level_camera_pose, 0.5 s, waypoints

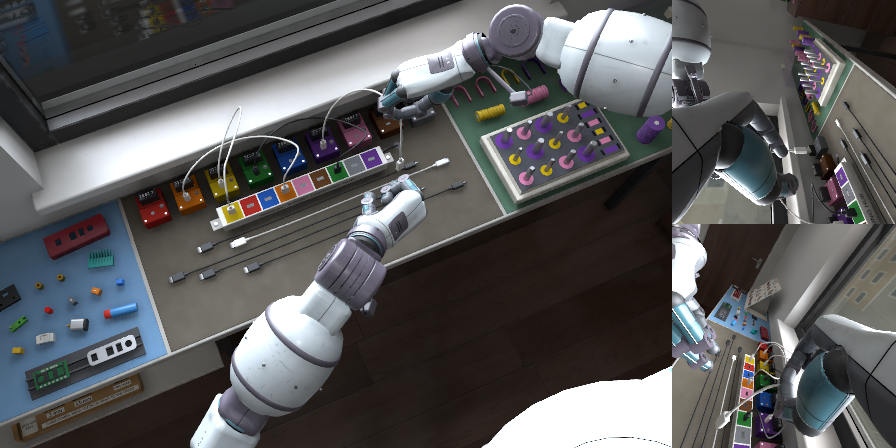R 107 1023 615, -34 94 -4, -93 -34 -14, 0, tips 24 49 134, 28 65 136, 9 56 79. L 81 1077 485, -22 65 72, -90 16 -42, 14, tips 21 -34 153, 23 -82 155, 8 -55 93. Base. Camera 1299, 0 93 37, 100 0 0
R527756404466594496407466486000t500500500i500500500m500500500 L520769371478565572410516458014t500500500i500500500m500500500 B500500500

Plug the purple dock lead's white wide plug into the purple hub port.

R528757391465594503407465508000t501512493i502490494 L530766363478566572410515459014
